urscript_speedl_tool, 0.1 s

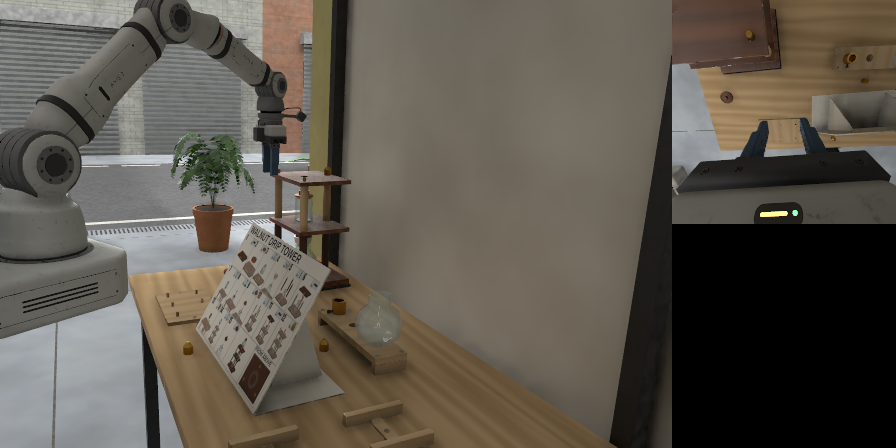R -173 193 1506, 0 100 0, 48 0 -88, 44. Base. Camera 1293, 1 22 98, 100 -3 0

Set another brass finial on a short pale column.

speedl(in_tool([-0.166, 0.135, 0.093, 0.00, 0.00, 0.00]), a=5)
rq_move(152)
set_base([0.000, 0.000, 0.00])
